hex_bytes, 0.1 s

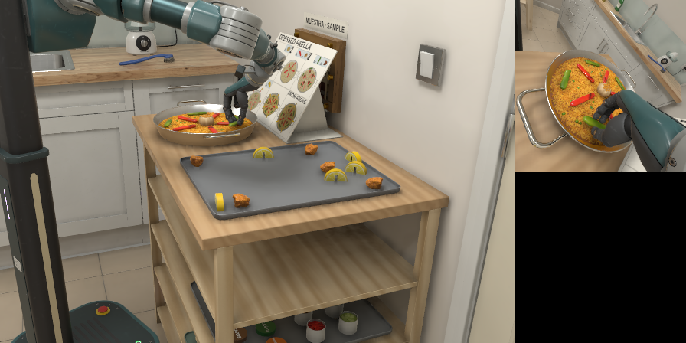R -57 459 1523, -1 100 0, -78 -1 62, 12, tips 15 33 125, 24 59 126, 6 60 125, -10 41 59, -22 41 53. Base. Camera 519, 0 38 93, 100 -1 0

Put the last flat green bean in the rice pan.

7FD7FB84A800800800FFF800800800800800800800800800800800800800800800800800800
